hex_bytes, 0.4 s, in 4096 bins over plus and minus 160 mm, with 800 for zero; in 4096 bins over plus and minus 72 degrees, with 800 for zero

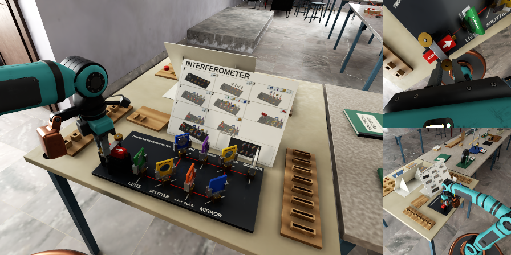R -242 455 484, 0 100 0, 70 0 -71, 24. Base. Camera 580, 2 61 79, 100 -3 0

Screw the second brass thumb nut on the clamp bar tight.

7FF80080D7FE800BE3FFB800800800
